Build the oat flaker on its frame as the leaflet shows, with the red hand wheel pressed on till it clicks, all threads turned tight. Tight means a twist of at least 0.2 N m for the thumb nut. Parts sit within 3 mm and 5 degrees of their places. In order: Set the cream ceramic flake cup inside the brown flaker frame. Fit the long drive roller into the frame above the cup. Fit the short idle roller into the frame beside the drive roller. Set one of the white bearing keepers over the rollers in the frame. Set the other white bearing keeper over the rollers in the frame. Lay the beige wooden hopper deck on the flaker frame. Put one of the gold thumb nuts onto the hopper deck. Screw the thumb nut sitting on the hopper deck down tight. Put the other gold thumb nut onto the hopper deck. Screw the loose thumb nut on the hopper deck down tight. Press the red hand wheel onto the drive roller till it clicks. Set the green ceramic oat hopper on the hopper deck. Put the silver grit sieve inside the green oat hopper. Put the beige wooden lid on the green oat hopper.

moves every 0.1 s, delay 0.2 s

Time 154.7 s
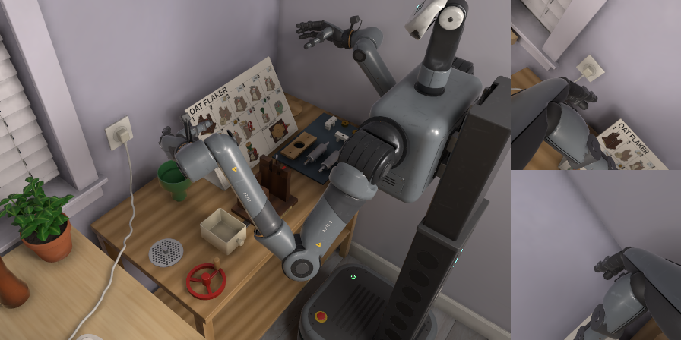C543 R537679601404525488487497599096t517487622i529606624m506607625r482607621e635731539 L451677477528523593590459483096t517513622i529394624m506393625r482393621e522722410

hold
R500498500 L500497500
R500492500e500491500 L500491500e500491500
R500483500e501482499 L500484500e501483500
R500476500e500478501 L501477500e500478500
R501473500e497478504 L501473499e496477500
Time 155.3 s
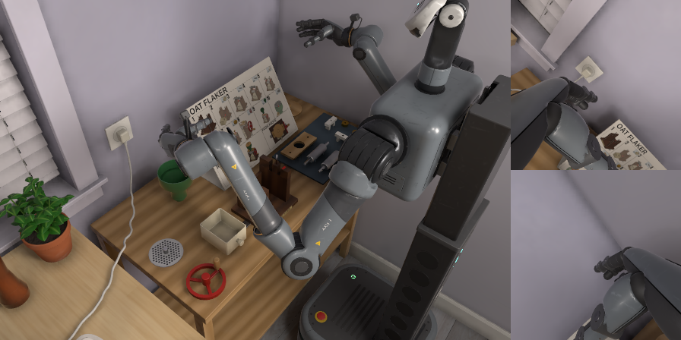C543 R537675602404525488487497599096t517487622i529606624m506607625r482607621e635727540 L451673477528523593590459483096t517513622i529394624m506393625r482393621e522718410

R500476500e498479502 L500475500e497478500
R500479500e500479500 L499479500e500479500
R500481500e501479499 L500481500e501480500
R500479500e500479500 L501479500e500480500
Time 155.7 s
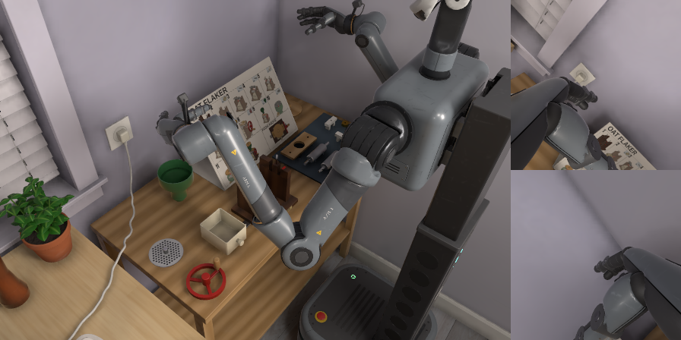C543 R537664602404525488487497599096t517487622i529606624m506607625r482607621e634718541 L451663477528523593590459483096t517513622i529394624m506393625r482393621e521709410

R500480500e500480499 L501480500e500480500
R501485500e502481496 L500485500e503482500
R500493500e503487495 L500493500e505488500
L500498500
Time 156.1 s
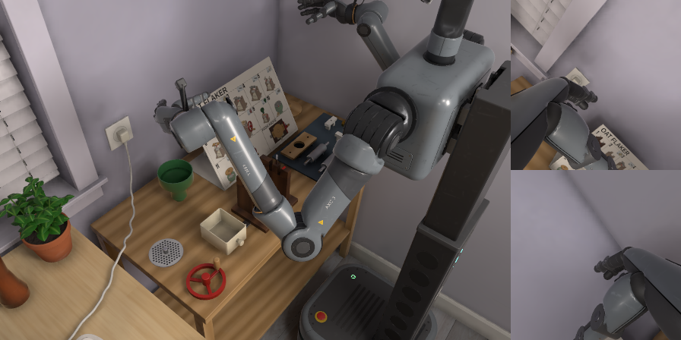C543 R537656602404525488487497599096t517487622i529606624m506607625r482607621e634709540 L451655477528523593590459483096t517513622i529394624m506393625r482393621e521700410

hold
hold
R500499500
hold
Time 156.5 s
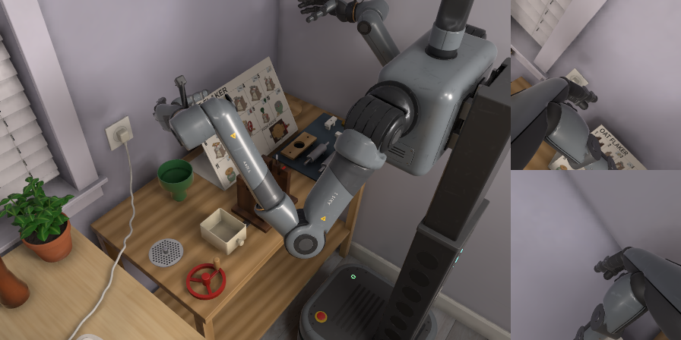C543 R537656602404525488487497599096t517487622i529606624m506607625r482607621e635708539 L451654477528523593590459483096t517513622i529394624m506393625r482393621e522699410

L500500501
L501503504498500500500
L501507510496501501500
L502512516494502502500e497500504
L503516522492502503500e497501507
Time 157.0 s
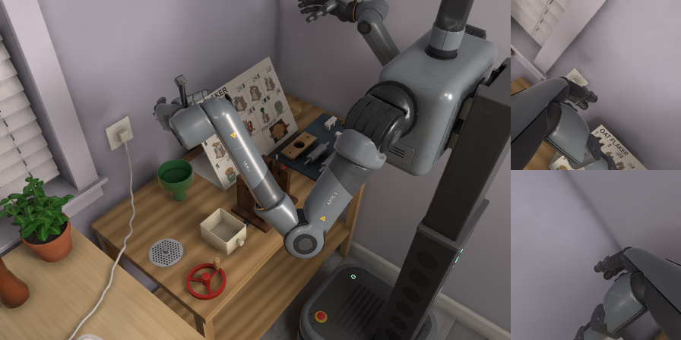C543 R537655601404525488487497599096t517487622i529606624m506607625r482607621e635708539 L451655478528525593590459484096t517513622i529394623m506393625r482393621e522699410

L505519527489502504500e496500507
L507521531487503505500e495499507
L510524533486504506500e495500508
L513527535485505508500e495501509
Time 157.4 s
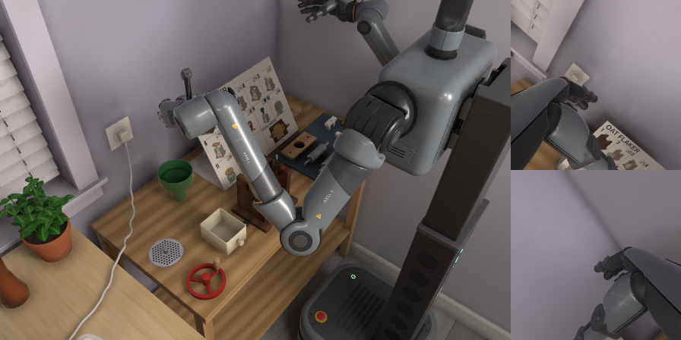C543 R537655601404525488487497599096t517487622i529606624m506607625r482607621e635708539 L453663488530539587591461487096t517513622i529394623m506393625r482393621e520699413

L517528537484506510500e495501510
L521529538483507511500e495500510
L525528537483507513500e496499510
L529527535483508515500e496500510
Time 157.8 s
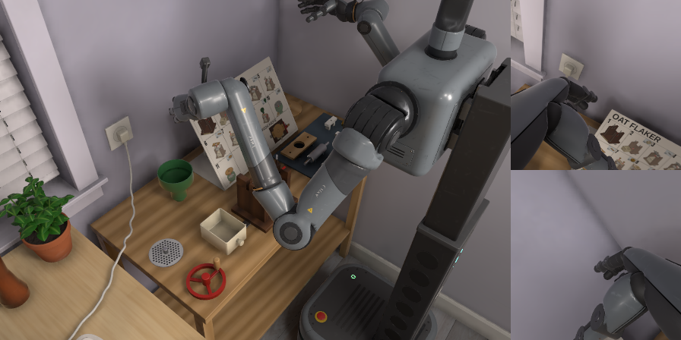C543 R537655601404525488487497599096t517487622i529606624m506607625r482607621e635708540 L459676504530562572595470487096t517513622i529394623m506393625r482393621e518699417

L532525533483509516500e496500510
L535523531484510518500e497500510
L537521528486511519500e498500509
L539519524488511519500e498501508
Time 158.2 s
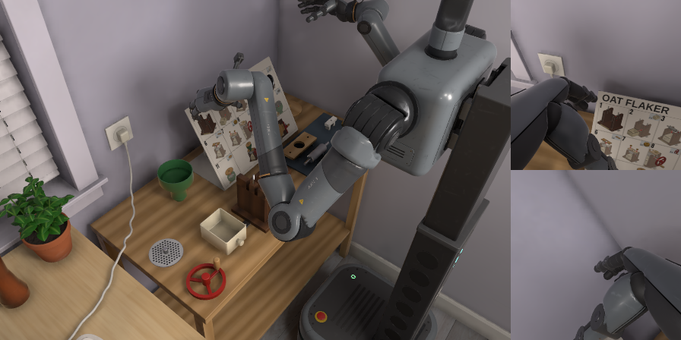C543 R537655601404525488487497599096t517487622i529606624m506607625r482607621e635708539 L472689518520585550597489480096t517513622i529394623m506393625r482393621e516699421

L540516521489512519500e498500507
L541513517490512518500e498499507
L540511514492512517500e498499506
L539510511493511517500
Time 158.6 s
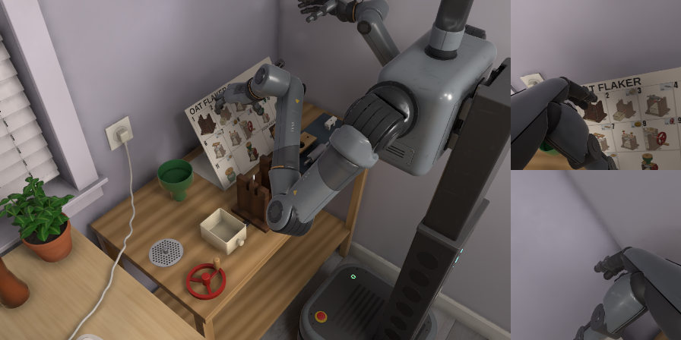C543 R537655602404525488487497599096t517487622i529606624m506607625r482607621e635708539 L488697527500595531592512464096t517513622i529394623m506393625r482393621e515699425

L537508508495510515500
L534506505496510513500
L530504503497509511500
L525503501498508509500
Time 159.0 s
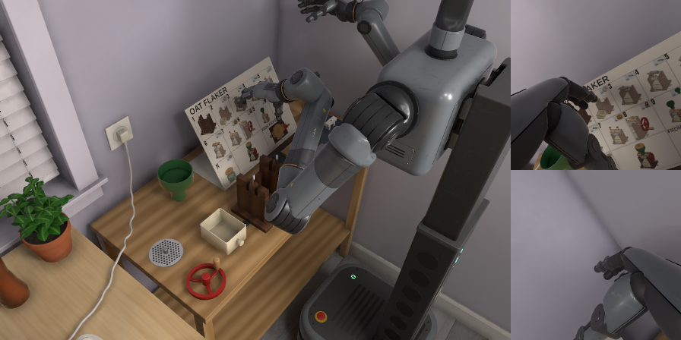C543 R537655602404525488487497599096t517487622i529606624m506607625r482607621e635708539 L504701531480595523580529448096t517513622i529394623m506393625r482393621e514699427

L520503500499506507500
L514502500499504505500
L508501500499502503500
L503500500500501501500
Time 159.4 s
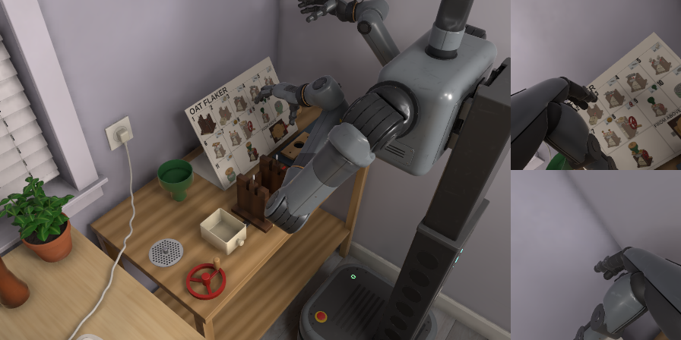C543 R537655601404525488487497599096t517487622i529606624m506607625r482607621e635708539 L514702532469592523569538439096t517513622i529394623m506393625r482393621e515699427

hold
L500500500
hold
hold
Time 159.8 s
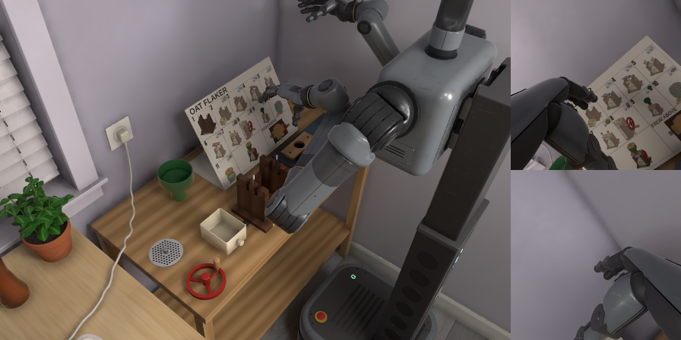C543 R537655601404525488487497599096t517487622i529606624m506607625r482607621e635708539 L515702532468592523568539438096t517513622i529394623m506393625r482393621e515699427

hold
Lr501516502
Lr504543493
Lr505561466
Lr503547449
Lr501522459
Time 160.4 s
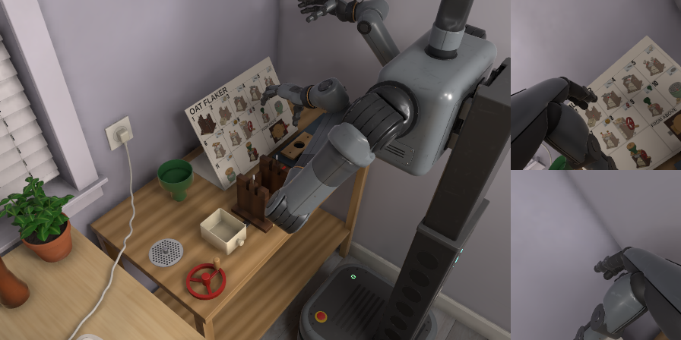C543 R537655601404525488487497599096t517487622i529606624m506607625r482607621e635708539 L515702532468592523568539438096t517513622i529394623m506393625r485425619e515699427

hold
Lr500501493
Lr500499495
B497500506
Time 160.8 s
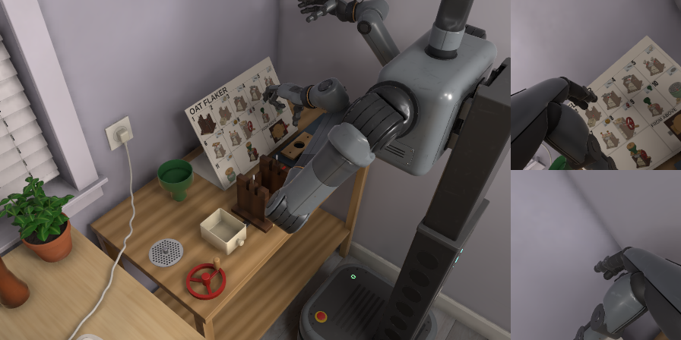C543 R537655601404525488487497599096t517487622i529606624m506607625r482607621e635708539 L515702532468592523568539438096t517513622i529394623m506393625r487461571e515699427

B492500519
B485499537
R500498497 L500499497 B479499552
L500499496 B474498562
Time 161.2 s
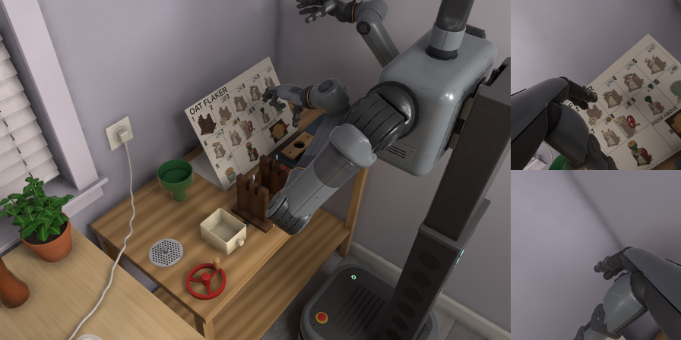C543 R534656598404525484483497599096t517487622i529606623m506607625r482607621e633708539 L515702528468592522570539440096t517513622i529394623m506393625r487459567e519699421

L501499497 B471498567
R501500499 B469498570
R501500500 B470498567
B473498563
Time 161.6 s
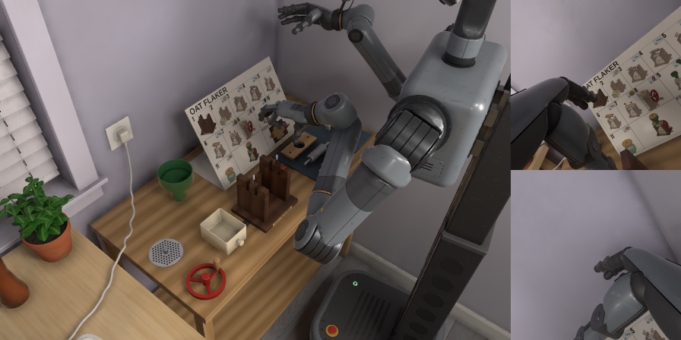C543 R518655574409525467465497594096t517487622i529606623m506607625r482607621e627708536 L513702502464592515580539455096t517513622i529394623m506393625r487459567e539699397

B477499554
B481499541
R499501502 B488500527
R500501503 B495500512
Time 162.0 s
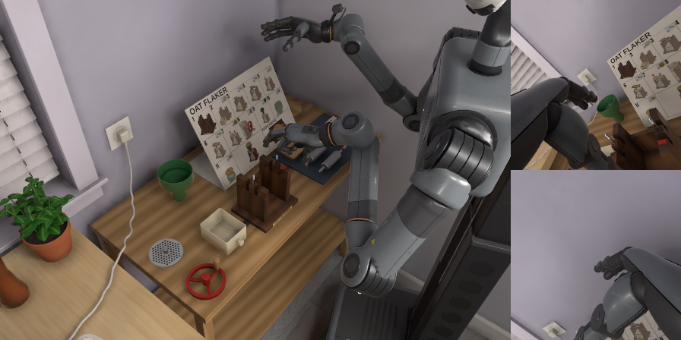C543 R509655549417525451448497586096t517487622i529606623m506607625r482607621e623708532 L518702477462592509587539470096t517513622i529394623m506393625r487459567e560699380

R500501504 L499501503
B500500501
B499500503
B497500506
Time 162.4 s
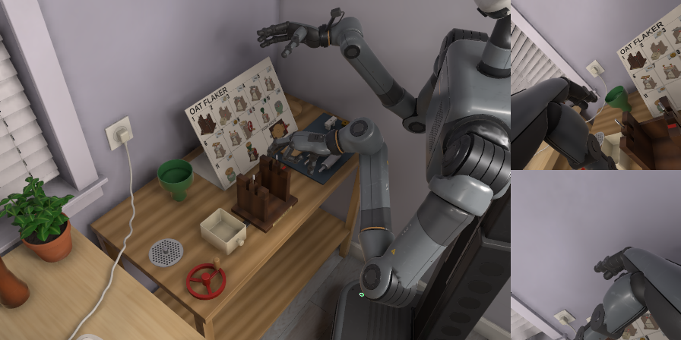C543 R508655546418525448446497584096t517487622i529606623m506607625r482607621e623708532 L519702474461592507588539473096t517513622i529394623m506393625r487459567e563699379

B497500508
L501499499 B496500510
B496500511
B496500511
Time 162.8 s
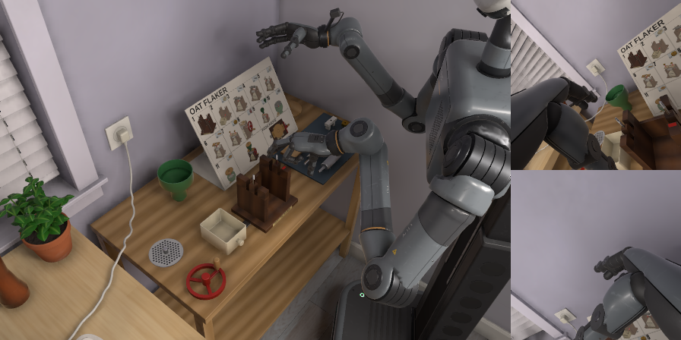C543 R508655543419525447444497583096t517487622i529606623m506607625r482607621e623708531 L520702471461592507588539474096t517513622i529394623m506393625r487459567e566699377

B495500512
B494500513
B494500514
B494500515
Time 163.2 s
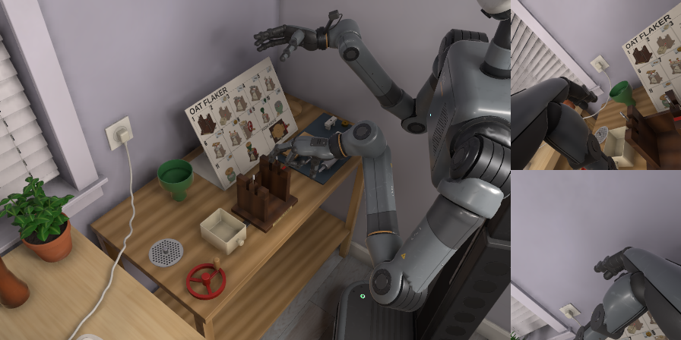C543 R506656539421525444441497581096t517487622i529606623m506607625r482607621e622708530 L521702467461592505589539478096t517513622i529394623m506393625r487459567e571699374

B493500516
B493500516
B493500516
B493500517
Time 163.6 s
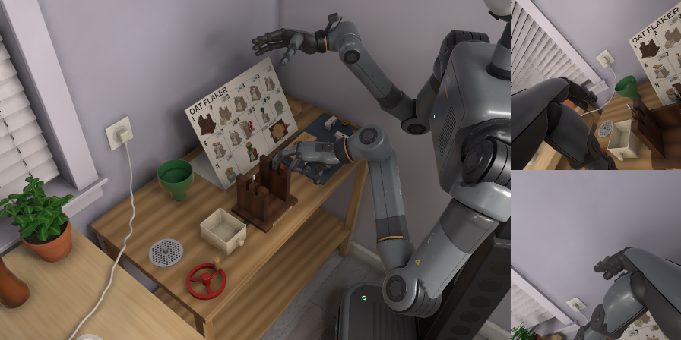C543 R505655532424525440438497578096t517487622i529606623m506607625r482607621e621708529 L523702461461592503590539482096t517513622i529394623m506393625r487459567e577699371

B492500518
B492500518
B492500518
B493500518
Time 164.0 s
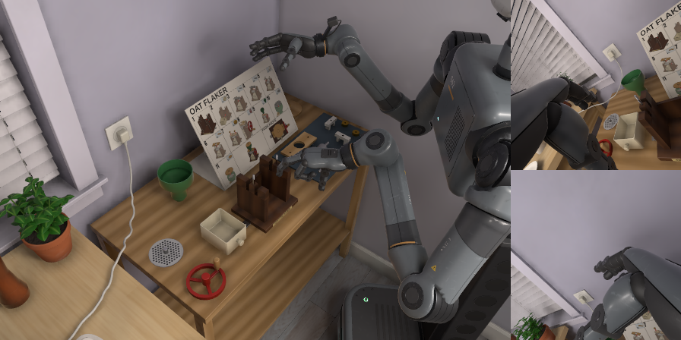C543 R505655525427525436434497575096t517487622i529606623m506607625r482607621e620708528 L526702455461592501591539486096t517513622i529394623m506393625r487459567e584699367

B493500517
B493500516
B493500516
B493500516
